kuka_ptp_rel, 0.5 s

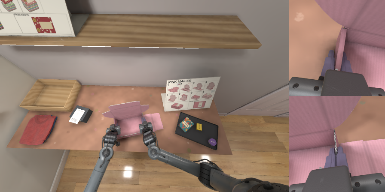R joints -1 13 -55 89 47 -32 18, 460 -75 51, 82 -2 -57, -4 -100 -1, 6. L joints -5 16 -30 96 11 -52 22, 476 153 33, 58 -4 -81, -6 -100 0, 15. Torso joints 741. Base. Camera 223 -18 877, 47 -13 -87, -27 -96 0

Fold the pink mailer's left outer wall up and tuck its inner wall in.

R: PTP_REL {A1 -0.08, A2 -0.11, A3 -0.03, A4 -0.40, A5 -0.08, A6 0.30, A7 0.22}
R: GRIP(0.0)
L: PTP_REL {A1 0.14, A2 0.03, A3 -0.37, A4 -0.46, A5 0.47, A6 0.32, A7 -0.18}
L: GRIP(13.9)
